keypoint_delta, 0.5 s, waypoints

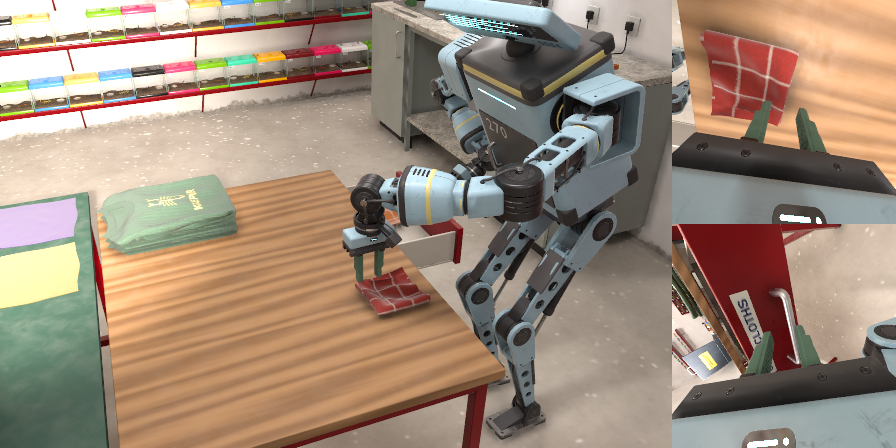R 337 985 1825, -74 60 -31, 56 80 22, 31. L 61 833 1198, 0 100 0, -92 0 -39, 36. Base. Camera 1693, -1 50 86, 100 2 0

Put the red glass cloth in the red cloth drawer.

R502507490501508507504505507 L500500500 B500500500
